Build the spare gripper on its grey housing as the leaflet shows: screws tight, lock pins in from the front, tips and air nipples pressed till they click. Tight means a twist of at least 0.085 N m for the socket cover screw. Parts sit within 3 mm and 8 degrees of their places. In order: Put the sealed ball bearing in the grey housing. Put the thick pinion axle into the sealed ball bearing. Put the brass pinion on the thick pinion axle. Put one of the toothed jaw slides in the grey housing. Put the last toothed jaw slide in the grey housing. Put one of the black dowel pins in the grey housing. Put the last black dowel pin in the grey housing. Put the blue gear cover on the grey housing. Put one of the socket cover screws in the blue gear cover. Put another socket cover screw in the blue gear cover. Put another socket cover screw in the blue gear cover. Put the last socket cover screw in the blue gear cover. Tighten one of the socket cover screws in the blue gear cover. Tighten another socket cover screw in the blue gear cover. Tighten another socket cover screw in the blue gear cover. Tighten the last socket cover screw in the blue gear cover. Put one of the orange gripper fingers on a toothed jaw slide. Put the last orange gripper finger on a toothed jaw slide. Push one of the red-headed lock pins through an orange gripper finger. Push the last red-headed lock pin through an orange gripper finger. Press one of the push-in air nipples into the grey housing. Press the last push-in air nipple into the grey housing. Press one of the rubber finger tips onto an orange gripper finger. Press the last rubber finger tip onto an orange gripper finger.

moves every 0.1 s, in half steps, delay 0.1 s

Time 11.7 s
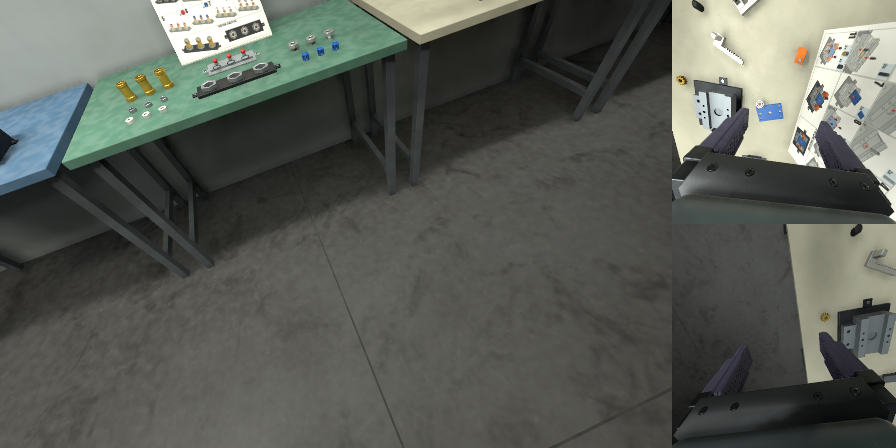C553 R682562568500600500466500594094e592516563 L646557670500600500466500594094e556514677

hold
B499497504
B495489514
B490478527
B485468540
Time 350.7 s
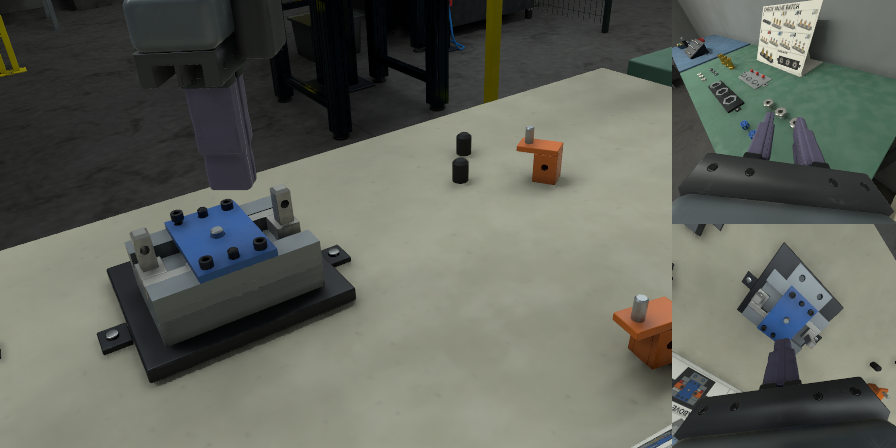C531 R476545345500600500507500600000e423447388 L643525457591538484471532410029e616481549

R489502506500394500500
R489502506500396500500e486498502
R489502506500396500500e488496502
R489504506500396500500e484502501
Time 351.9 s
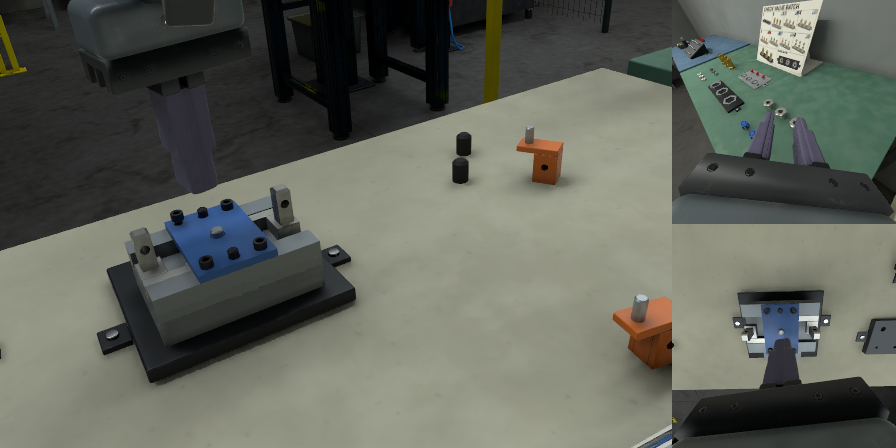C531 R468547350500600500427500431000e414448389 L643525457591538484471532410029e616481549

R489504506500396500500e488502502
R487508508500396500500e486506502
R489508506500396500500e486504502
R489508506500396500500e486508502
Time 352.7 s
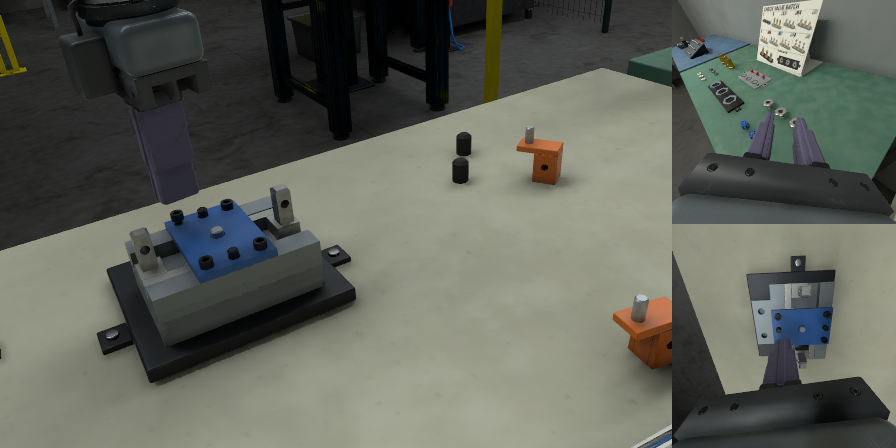C531 R463550352500600500566500425000e408449390 L643525457591538484471532410029e616481549

R493510505500460500500
R493512503500480500500
R496510501
R500504502500498500500
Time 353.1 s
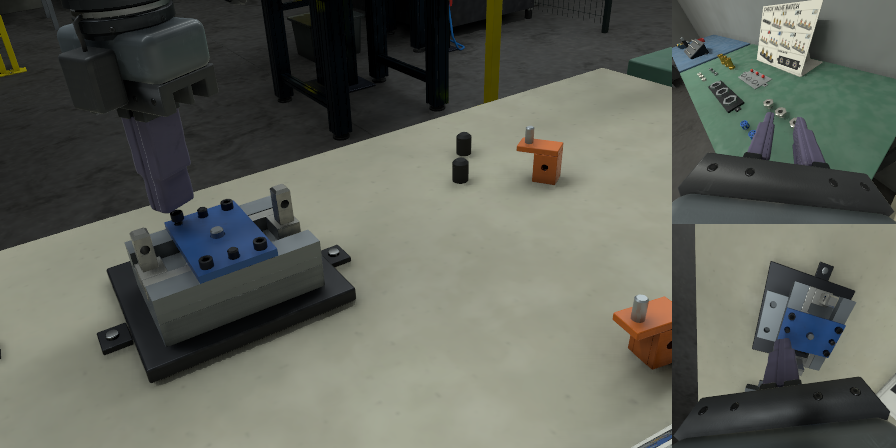C531 R462553353500600500583500445000e407448390 L643525457591538484471532410029e616481549

hold
R500500500
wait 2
R500504500
R500508500
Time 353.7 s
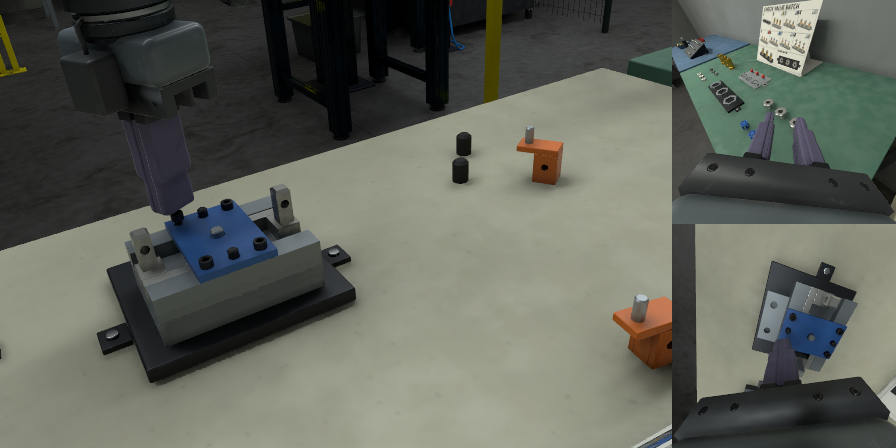C531 R462553353500600500584500445000e407449390 L643525457591538484471532410029e616481549

R500512502
R500514502500508500500
R500512502500546500500
R500512502500586500500
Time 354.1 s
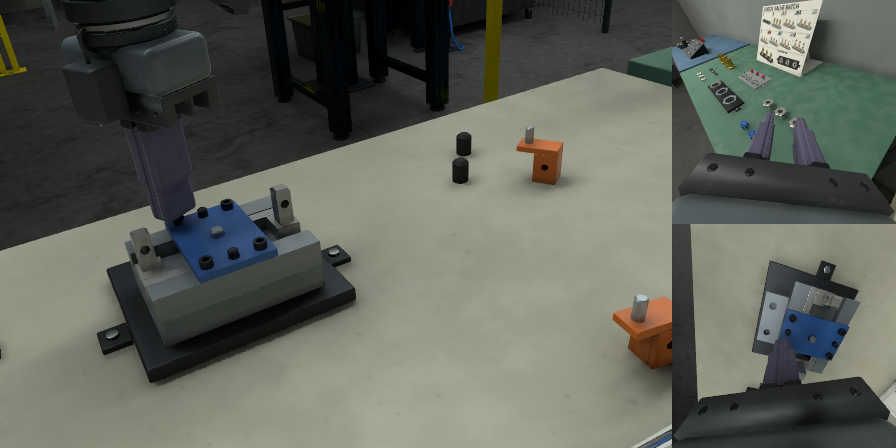C531 R462554354500600500579500439000e407450390 L643525457591538484471532410029e616481549

R500512502500604500500
R500512502500610500500
R500512500500610500500e498522498
R500512500500610500500e500518498
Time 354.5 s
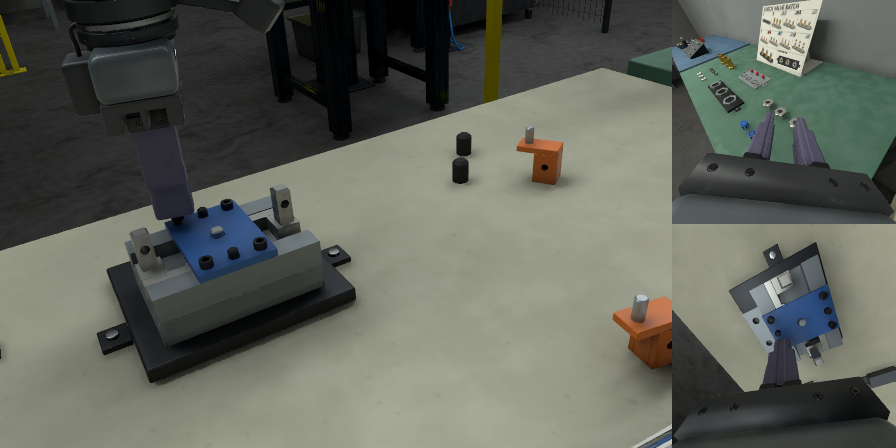C531 R462554354500600500514500401000e406454390 L643525457591538484471532410029e616481549

R500512500500610500500e496518499
R500512500500610500500
R500512500500610500500
R500510500498610500500
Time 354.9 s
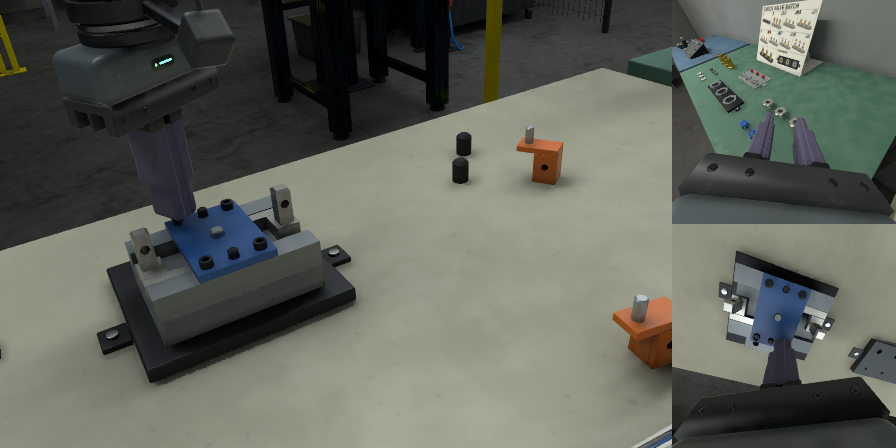C531 R462554354500600501437500422000e405457390 L643525457591538484471532410029e616481549

R498510500498610500500
R498510500500608500500e498510500
R498510500500610500500e500498500
R498510500500610500500e502502500
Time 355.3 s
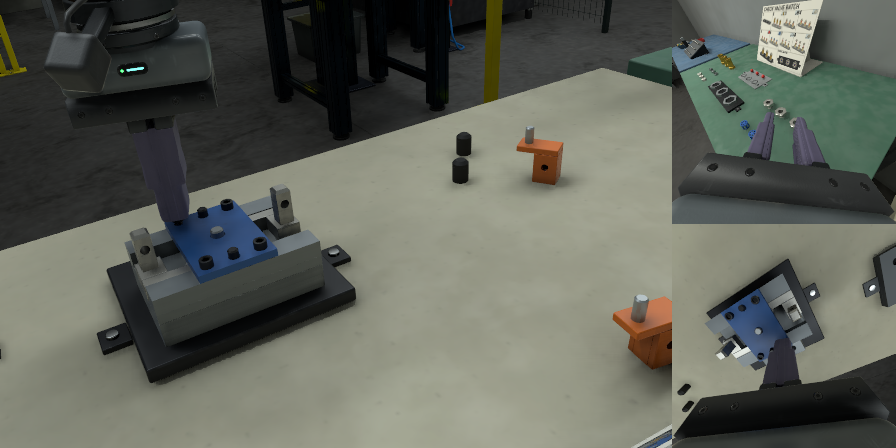C531 R462554354500600500400500493000e404460390 L643525457591538484471532410029e616480549

R498510500500610502500e504506499
R498510500500610502500e504500499
R498510500500610500500e496506499
R498510500500608500500e500502500
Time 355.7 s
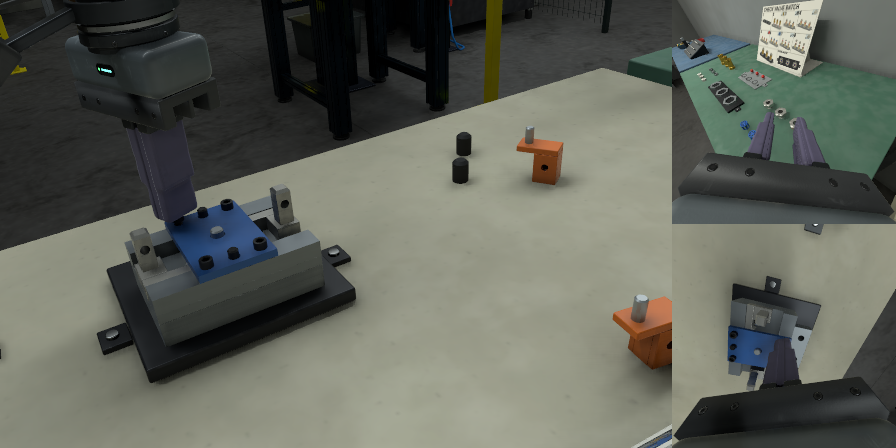C531 R462554354500600500427500569000e404459390 L643525457591538484471532410029e616480549

R498510502500610502500e500502500
R498510502500610502500e498512500 Le500506500
R498510502500610500500e502502500
R498510502500610500500
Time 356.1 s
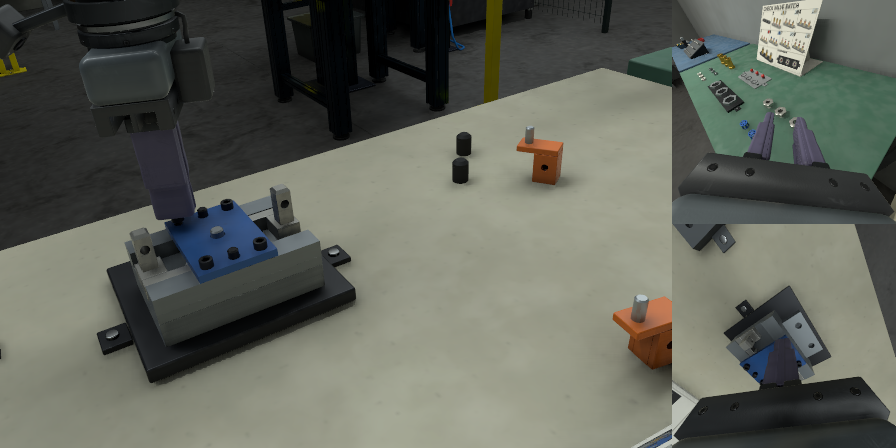C531 R462554353500600500501500600000e404461390 L643525457591538484471532410029e616481549

R498510502500610500500e498506500
R498510502500610500500e502500498 Le500500500
R498510502500608500500e504502501
R498510502500608500500
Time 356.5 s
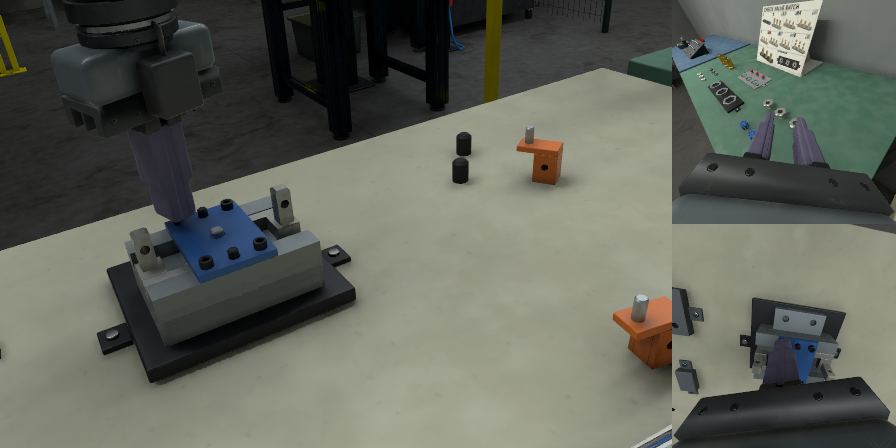C531 R462554353500600500574500568000e404460390 L643525457591538484471532410029e616480549

R500510502500610500500
R500510502500602500500
R500510502500564500500
R500510502500524500500
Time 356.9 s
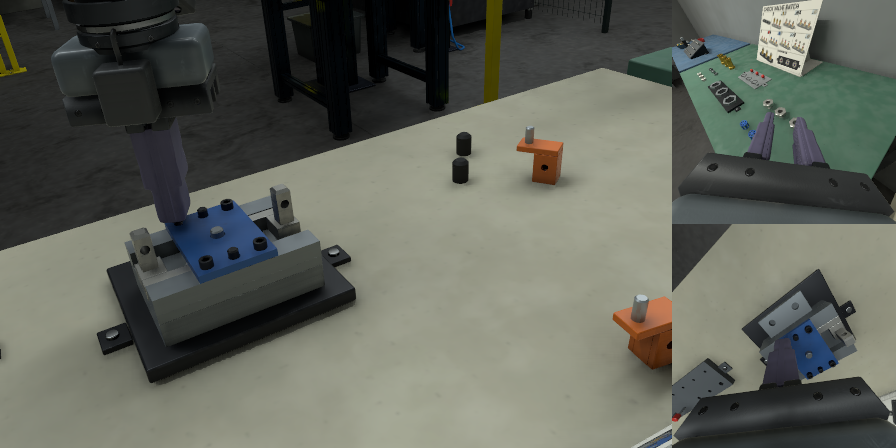C531 R462554353500600500600500499000e403463390 L643525457591538484471532410029e616481549

hold
hold
R500502500
R500498500500494500500
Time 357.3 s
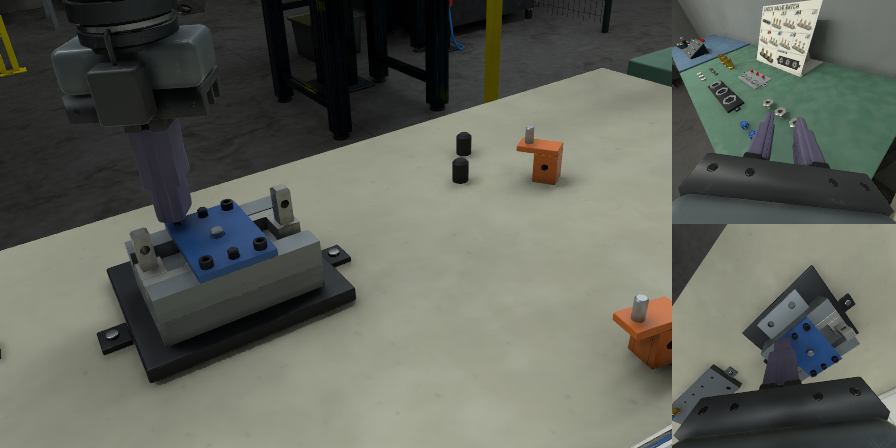C531 R462554353500600500600500495000e403463390 L643525457591538484471532410029e616481549

R500496500500456500500e508470499
R498496498500414500500
R498496498500396500500
R500502502500394500500e504480501
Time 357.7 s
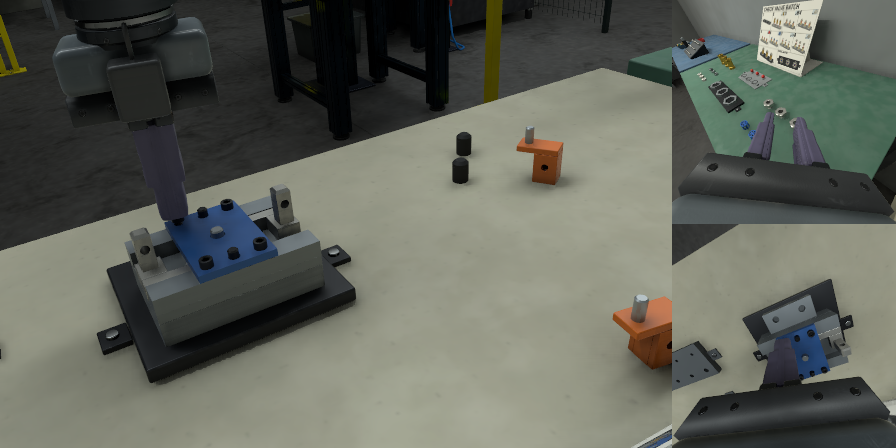C531 R462554353500600500593500537000e404459390 L643525457591538484471532410029e616480549

R502500502500392500500
R500498500500392500500
R500498498500394500500
R498502500500394500500
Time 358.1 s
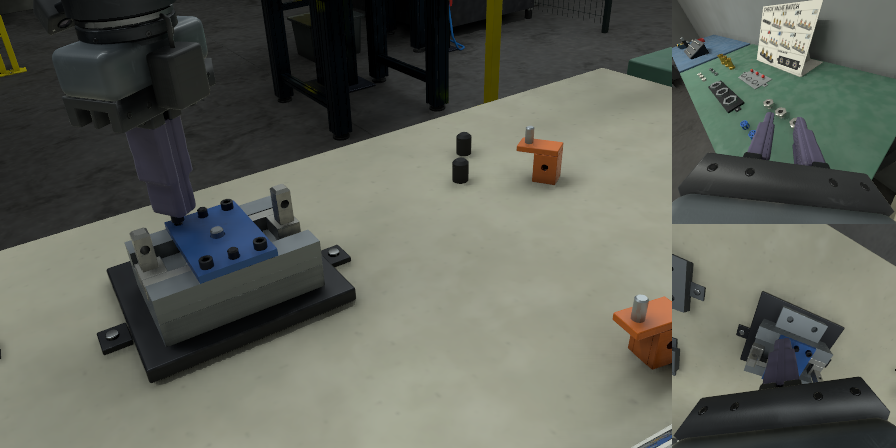C531 R462554353500600500537500593000e405455390 L643525457591538484471532410029e616481549

R500500500500394500500
R500500500500394500500
R500500500500394500500
R500500500500394500500
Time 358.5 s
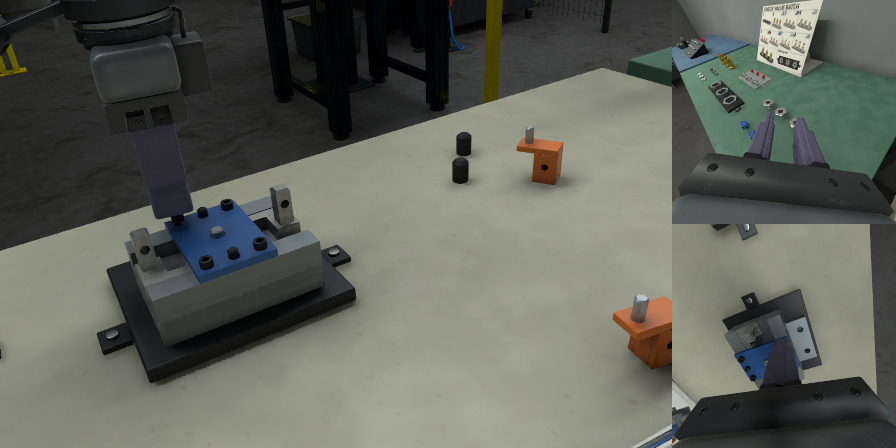C531 R462554353500600500458500591000e406453390 L643525457591538484471532410029e616481549

R500500500500392500500e500500500
R502500500500392500500
R500502500500394500500e500500500
R500500500500394500500
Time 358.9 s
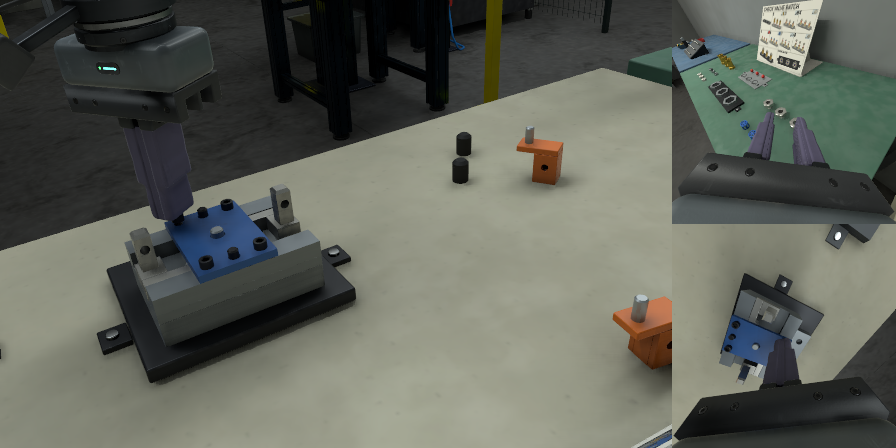C531 R462554353500600500405500532000e406452390 L643525457591538484471532410029e616481549

R498500500500394500500e500498500
R500500500498394500500e498506500
R500500500500394500500
R500500500500392500500e500498500
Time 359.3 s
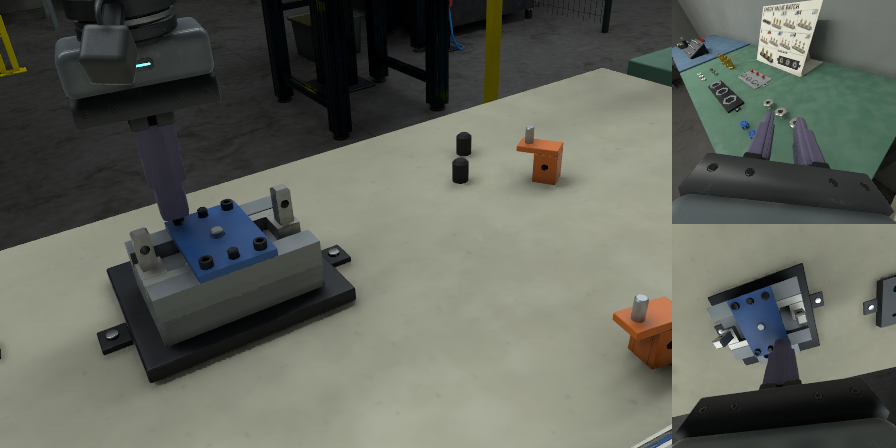C531 R462554353500600500411500454000e406452390 L643525457591538484471532410029e616481549

R500500498500392500500
R500502500500394500500e498504500
R502500500500394500500
R500500502500394500500
